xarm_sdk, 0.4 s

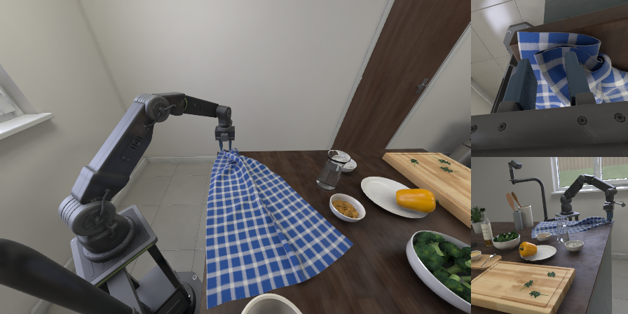R 558 79 47, 0 0 -100, 67 -74 0, 35. Camera 83 -440 492, 59 55 -59, 69 -73 0
arm.set_servo_cartesian([557.6, 78.6, 46.9, 179.9, 0.1, 42.2])
arm.set_gripper_position(315)

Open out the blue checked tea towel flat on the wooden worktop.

arm.set_servo_cartesian([557.6, 78.4, 51.5, 179.9, 0.1, 42.1])
arm.set_gripper_position(397)
